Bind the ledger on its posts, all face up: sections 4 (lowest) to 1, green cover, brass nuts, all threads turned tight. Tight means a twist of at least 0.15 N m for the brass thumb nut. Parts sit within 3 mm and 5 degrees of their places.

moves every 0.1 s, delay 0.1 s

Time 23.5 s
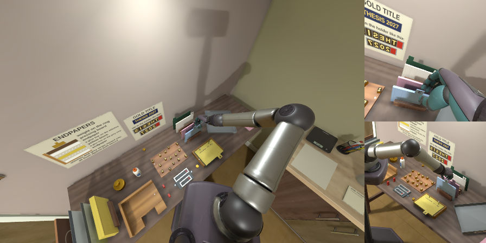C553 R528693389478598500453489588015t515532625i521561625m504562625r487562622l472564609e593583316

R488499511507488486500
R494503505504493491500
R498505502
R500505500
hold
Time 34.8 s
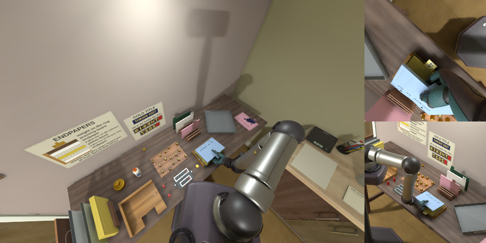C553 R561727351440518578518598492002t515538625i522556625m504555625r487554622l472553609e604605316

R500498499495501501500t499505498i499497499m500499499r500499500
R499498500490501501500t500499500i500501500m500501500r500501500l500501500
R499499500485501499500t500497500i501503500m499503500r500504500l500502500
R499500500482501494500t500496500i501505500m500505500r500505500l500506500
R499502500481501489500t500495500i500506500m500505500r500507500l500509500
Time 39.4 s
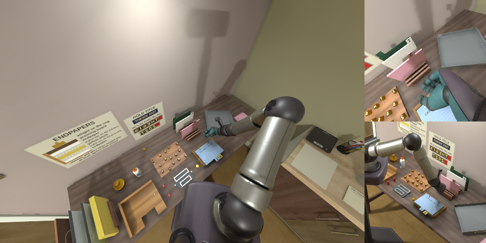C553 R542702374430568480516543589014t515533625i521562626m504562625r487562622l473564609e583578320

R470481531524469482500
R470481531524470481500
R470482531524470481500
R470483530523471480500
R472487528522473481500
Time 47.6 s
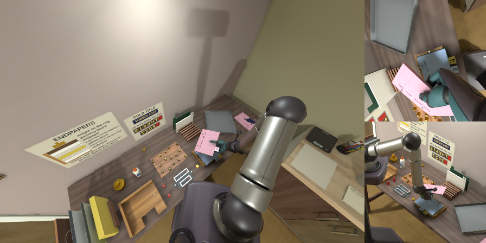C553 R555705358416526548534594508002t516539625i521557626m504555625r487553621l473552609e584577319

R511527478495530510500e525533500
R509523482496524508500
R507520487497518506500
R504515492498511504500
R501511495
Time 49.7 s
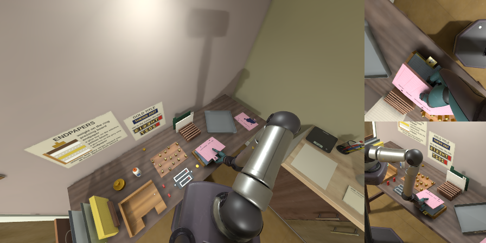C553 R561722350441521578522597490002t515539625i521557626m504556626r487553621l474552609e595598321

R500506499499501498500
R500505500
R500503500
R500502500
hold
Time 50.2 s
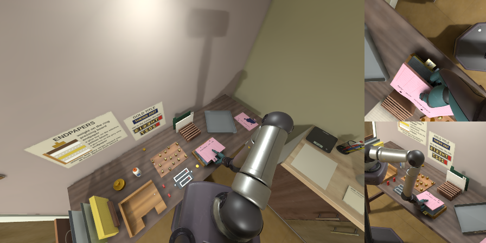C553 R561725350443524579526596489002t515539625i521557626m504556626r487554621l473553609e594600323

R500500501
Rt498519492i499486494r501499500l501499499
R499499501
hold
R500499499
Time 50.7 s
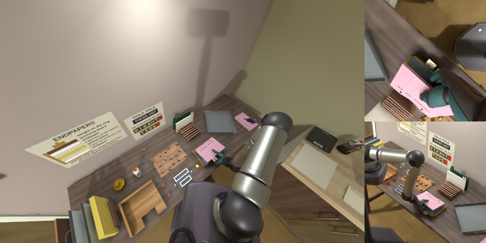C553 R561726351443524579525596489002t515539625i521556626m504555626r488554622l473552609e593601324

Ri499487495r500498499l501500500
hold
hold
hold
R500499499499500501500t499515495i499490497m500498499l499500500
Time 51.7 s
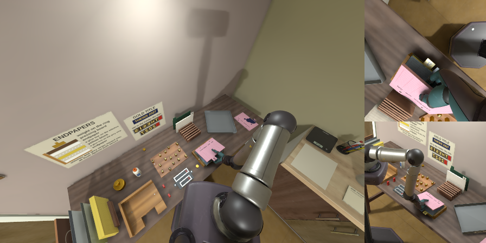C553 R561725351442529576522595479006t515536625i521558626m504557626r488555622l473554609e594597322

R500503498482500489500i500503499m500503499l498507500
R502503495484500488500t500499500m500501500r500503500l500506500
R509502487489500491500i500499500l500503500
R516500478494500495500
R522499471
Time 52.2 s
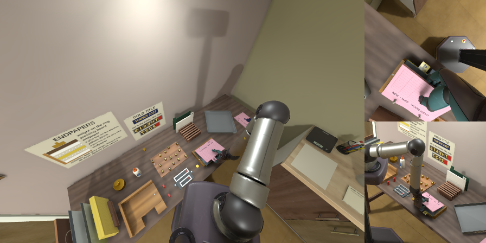C553 R562728349449555566534583456015t515532625i521562625m504561625r488562622l473564609e583588325

R524499469
R523500468e525502486
R521500470e524502485
R516500477e519501488
R511499485e511501492
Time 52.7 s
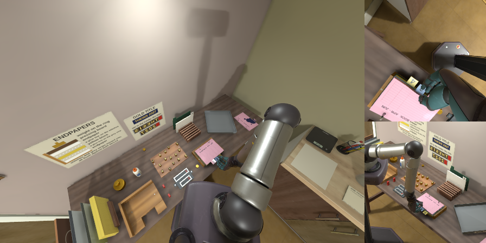C553 R572728336450557565535582455014t515532625i521561625m504561625r488562622l473564609e590588321

R505499493e505500496
Re502500499
hold
hold
R500500499
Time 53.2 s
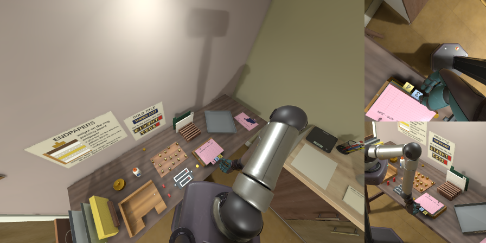C553 R575728332450557565535582455014t515532625i521561625m504561625r488562622l473564609e593588319

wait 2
R500495499
R499490500500498500500
R496481505503493500500
R492474512506485500500
R485474523510476500500
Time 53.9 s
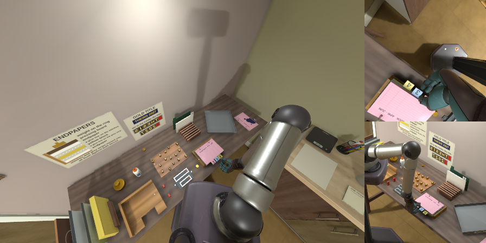C553 R575725333448557564536582456014t515532625i521561625m504561625r488562622l473564609e593585317

R478479533513468500500
R474484539515463499500
R472486542517461497500
R470486542518461496500
R469486542519462495500
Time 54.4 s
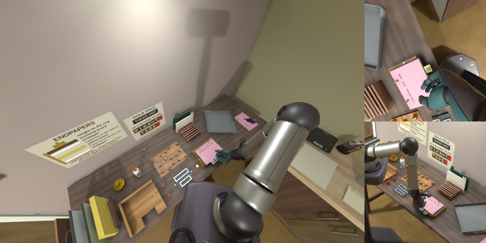C553 R564715346422547542550587495014t515532625i521561625m504561625r488562622l473564609e592580315

R469485543520462494500
R469485543520463492500
R468484543521464491500
R467483542521465490500
R467483542522465488500
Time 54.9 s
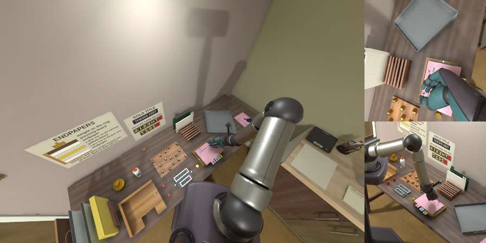C553 R549709365413549505545574550014t515532625i521561625m504561625r488562622l473564609e584580320

R467483542522466487500
R466483542522466486500
R465482541522467485500e471499511
R464482540523468484500e470499510
R465482540523468483500e471500509
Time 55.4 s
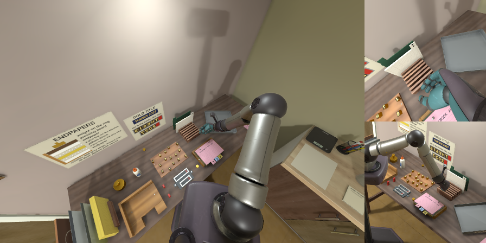C553 R535702383429568480517543588014t515532625i521561625m504561625r488562622l473564609e573579325

R465482540523469482500e472501509
R465482539523470482500e471502509
R464483538523470481500e470502508
R464484537523470480500e470505508
R465486537524471480500e472508508
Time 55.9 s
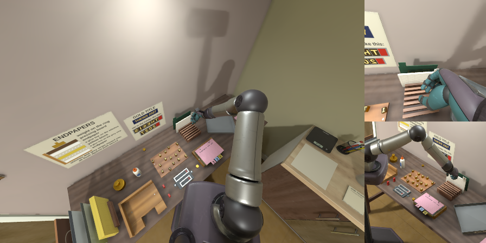C553 R520695401462591482477510597014t515532625i521561625m504561625r488562622l473564609e559579329

R466490535523474481500e475511508
R473495528520479485500
R481499519517485490500
R491504509512492496500
R498504503509497501500
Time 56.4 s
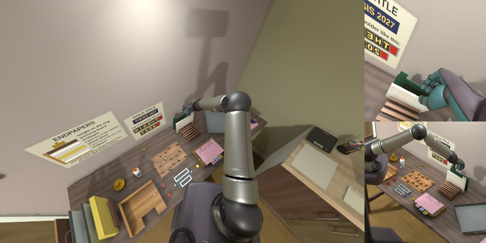C553 R507692417491599505442491581014t515532625i521561625m504561625r488562622l473564609e551583332

R501505499506499503500
R502503498505500504500
R501502498504500503500
hold
hold
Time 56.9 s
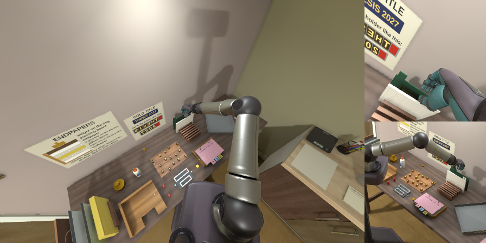C553 R506694418488598515440481577014t515532625i521561625m504561625r488562622l473564609e564590333

hold
hold
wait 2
R502499498
hold
hold
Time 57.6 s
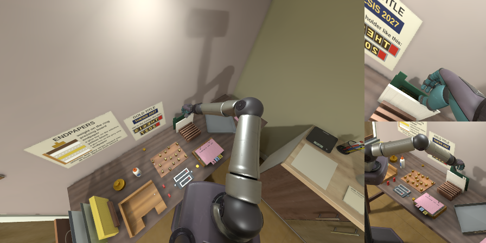C553 R506694418488598516440480577014t515532625i521561625m504561625r488562622l473564609e565591333

hold
R502509498t500498499i500503500m500503500r500502500l500503500
R502520498
R503530498m500502500
R502532498
R501530498
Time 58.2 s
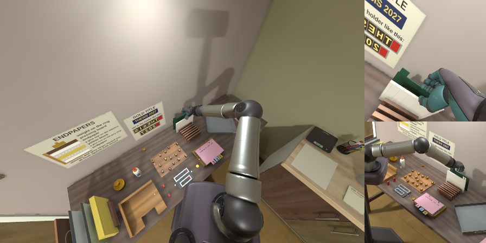C553 R506700418488598516440480577018t515531624i521564625m504564625r488564622l473567609e568597334

R501525498500500500500
R501520499
R501516499499500499500i500499500r500498500l500497500
R500514499t500505499i499497499m500498499
R500514498498500499500t500502500i500497500m500498500
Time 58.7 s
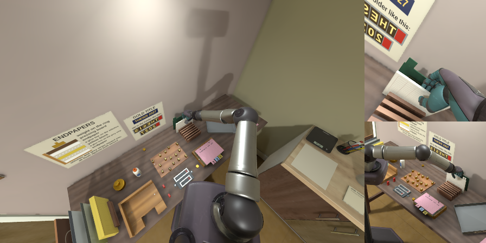C553 R507712418488598515440481577019t515530624i521564625m504564625r488564622l473566609e570607336

R501516499498501499500t501506499i500497499m500498499
R501515499498500498500t501511497i500495499m500497499
R500512499499500499500t500501500i500499500m500499500
R500508499t500505498i500497499m500498499
R501504498i500497499r500495500l500495500
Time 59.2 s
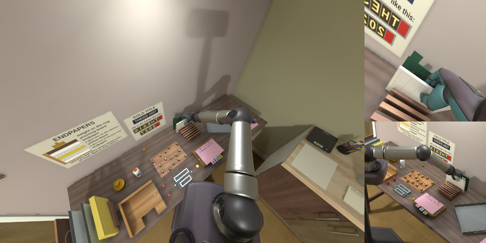C553 R507719418490599512439484578006t516539622i521559624m504561624r488562622l473564609e565611338

Rt500494502i500502501m500501501r500500499l500500501
Rt499492503r500501500l500501500
Rt499491503i500503501
Rt500497501i500501500r500501500
hold
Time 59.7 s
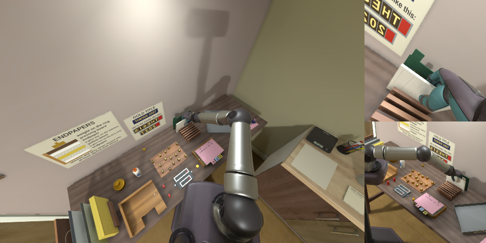C553 R507720418490599512439484578015t515532625i521561625m504562626r488562622l473563609e565612338

Rt500501500
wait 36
Rt500499500i500501500m500501500r500501500l500502500
hold
Rt500507500i500495500m500494500r500495500l500496500
Ri500495500m500494499r500495500l500496500
Ri500495500r500495500l500495500
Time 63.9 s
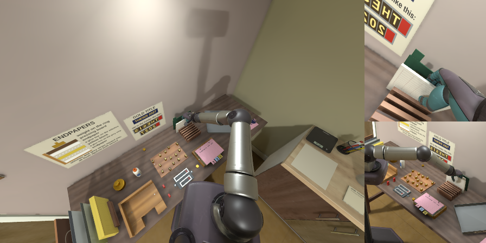C553 R507720418490599512439484578015t515532625i521562625m504562626r487562621l473565609e565612338

Rt500507500i500495500m500499500r500495500l500495500
Rt500502499i500495500r500495500
Rt501506498i500498499r500499500l500494500
Rt501514494i499495497m500497498r500497499
Rt502523491i499492496m500495497r501497499
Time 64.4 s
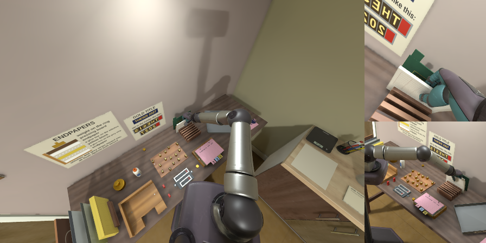C553 R507720418490599512439484578005t515537625i521556626m504557626r487556622l472557609e565612338

Rt503524490i499489496m500494497r501496499
Rm500495498
Rr500496498
Rt502523491l501498499
Rm501496498
hold
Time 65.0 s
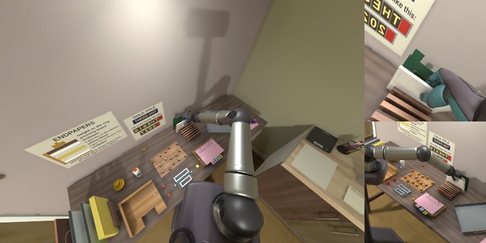C553 R507720418490599512439484578002t515539625i521556625m504556625r487556622l472555609e565612338

hold
R501496499
R500491499499501499500
R500479500
R499465500498501498500
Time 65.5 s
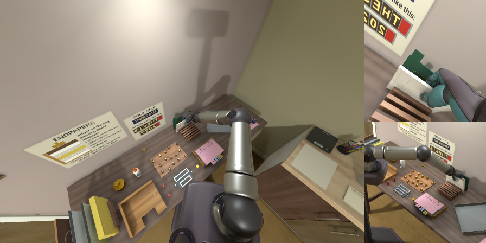C553 R507719417491599512439485578002t515539625i521556625m504556625r487556622l472555609e565611338

R499450500497500498500e465446494
R499439501497500498500e458439489
R500430501498500498500
R500426500498501499500
R501425499498501499500
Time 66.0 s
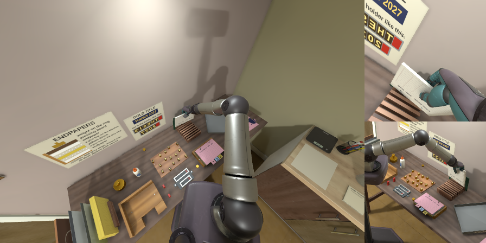C553 R506698418494599508439489578002t516540625i521557626m504556625r487555621l473554609e551588334

R502429497497502500500
R506445493493505502500i499487495l500501500
R512464488488511506500
R518487482483517510500
R523503478480522513500
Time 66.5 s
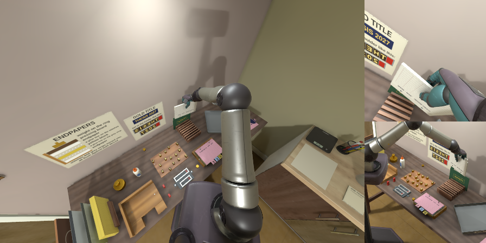C553 R508670417492600500445495583002t516540625i521557626m504556625r487555621l473554609e541569324

R525513474478526514500
R527517473478528514500
R526517471478529513500e502500500
R527517471479529513500t500521491e503500500
R527517471480530513500e505500500
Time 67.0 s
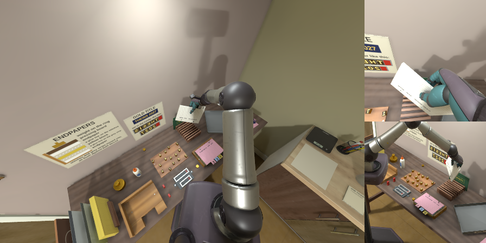C553 R517674405466591477480517596002t516540625i521557626m504556625r487555621l473555609e543567322

R528518470481530513500e509500500
R527518469482531513500
R527518468483531512500
R526518468484532512500
R526518467485532512500
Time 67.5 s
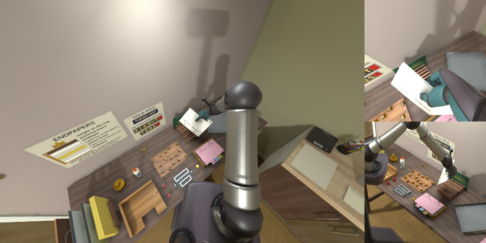C553 R528682392437573476519546587002t515540625i521557626m504556625r487555621l473555609e547566322

R526518467486533513500
R526518466487533513500
R526518466488533513500e524501498
R525518465489533513500e526503498
R524518465490534514500i500487494m500497499e528505498
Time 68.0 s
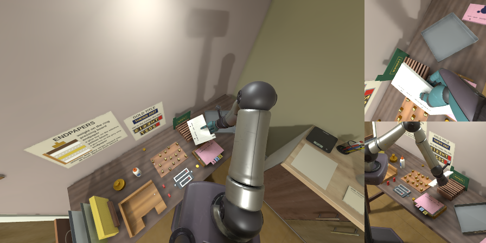C553 R539690378417555500546569556002t515540625i521557626m504556625r487555621l473555609e557565320

R524519465490534515500
R524522465491534515500
R523526466491533515500
R522531466492533515500
R521533467492533516500
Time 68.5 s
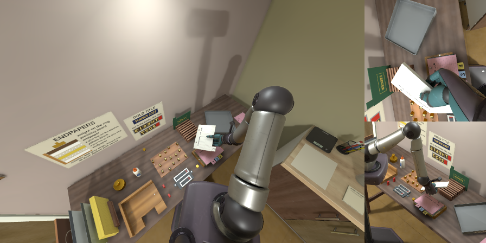C553 R550699365416539539548586518002t515540624i522557625m504557625r487555621l473555609e571570320

R520532468493531515500
R518530471494528514500
R514525476495523511500
R510521482496517508500
R506515489498510505500
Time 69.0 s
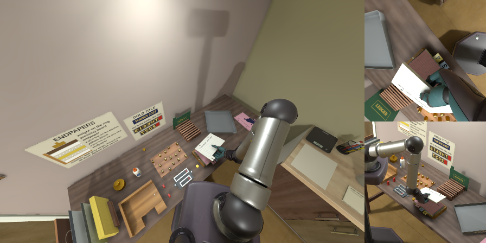C553 R559713353435527571529595489002t515540624i522557625m504557625r487555621l473555609e585585323

R502511494499505503500t499521492r501497499
R501507498
R500504499
R500502500
R500502499
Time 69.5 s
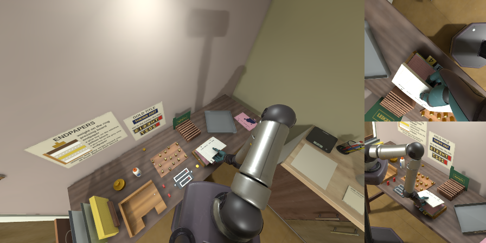C553 R561718350441526576523596485002t515540625i522557625m504557625r488555622l473555609e589591323

R500502499
hold
R500501499
hold
hold
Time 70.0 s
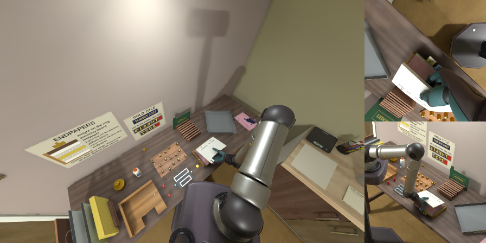C553 R561719351441526576523596485002t515540625i522557625m504557625r488555622l473555609e589592324

hold
R500499499
hold
hold
R499499499
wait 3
R500505498501500501500
R500510497502500502500
R500512497
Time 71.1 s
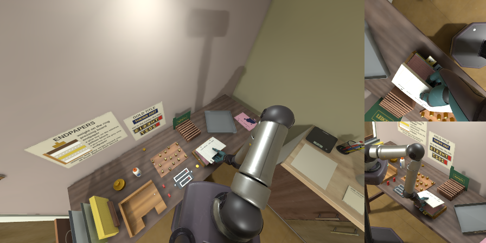C553 R561720350441525576522596485002t515540625i522557625m504557625r488555622l473555609e589592324

R500509499500500500500
R499506499
R499505500
hold
R500502501
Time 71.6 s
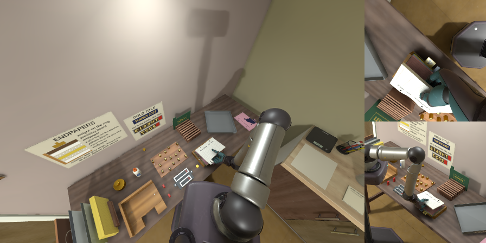C553 R560724350440525576522597486002t515540625i522557625m504557625r488555622l473555609e590597325

hold
R500500501
hold
R500499501
R500499500
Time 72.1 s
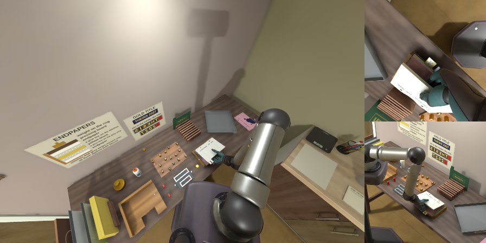C553 R560724351440525576522597485002t515540625i522557625m504557625r488555622l473555609e590598325

R500499499r501496498
hold
hold
R500499498497501501500t499511496i499493498m500498499r500498499
R500498498494501501500t500501500i500499500m500499500r499500500
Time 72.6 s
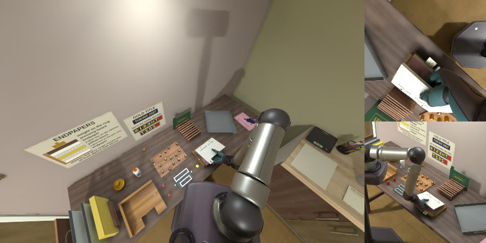C553 R560724351441525576522597485002t515540625i522557625m504557625r488555621l473555609e590598325

R500498499488502498500t500498500i500502500m500502500r500502500l500502500
R499499500484502494500t500496500i500504500m500504500r500504500l500505500
R499500500481502490500t500492499i500506500m500506500r500506500l500507500
R501501498481501488500t500493499i500506500l500507500
R507501490485500490500t500496500i499503500m500501500
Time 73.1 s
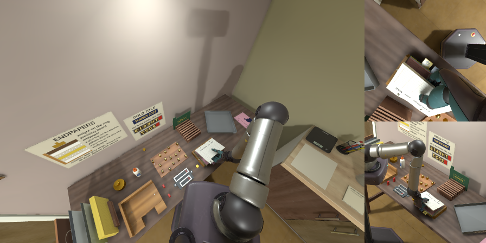C553 R560725351445545570528589464013t515534625i522563625m504562625r488560621l473561609e583590326

R514501480491500493500i499498500
R521501471t500501500l499501501
R523500469
R520500474
R513500482
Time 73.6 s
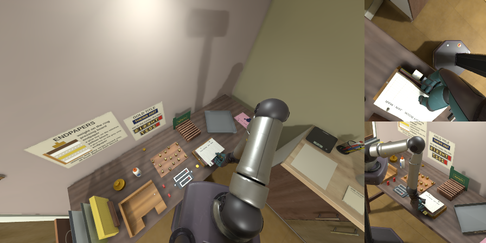C553 R568726341450557565535582455015t515532624i521562626m504562625r488562622l472564610e580586326

R506500491
hold
hold
hold
R500495499
R500489500500498500500
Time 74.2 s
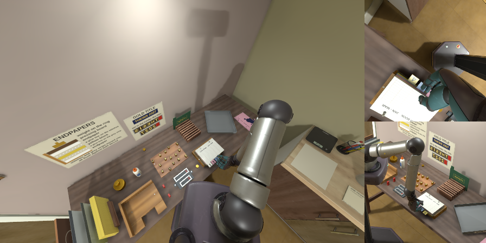C553 R571726338450557565535582455015t515532624i521562625m504562625r488562622l472564610e583586324

R496480506501492499500
R490473514502484498500
R481474526503473496500
R476479537505465495500e484482497
R472484545506460494500e463490511
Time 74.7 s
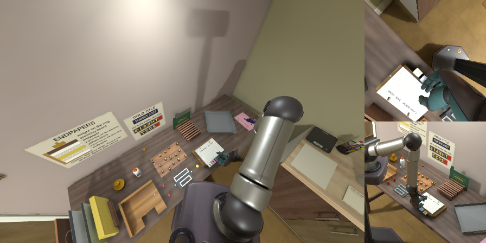C552 R567718342440557556544582463015t515532624i521562625m504562625r488562622l472564610e583577320

R468486547507458494500e447495520
R466486547507457495500e445497519
R466486546508457495500e450502516
R467486545509457495500e457505513
R466486545510458495500e465506510
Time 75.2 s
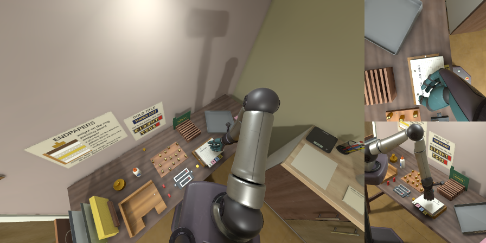C553 R552711362421559516561579508015t515532624i521562625m504562625r488562622l472564610e563574326

R466486545511458495500
R465486545513459495500
R465485545514460495500
R465485544516460495500
R465485543518461495500
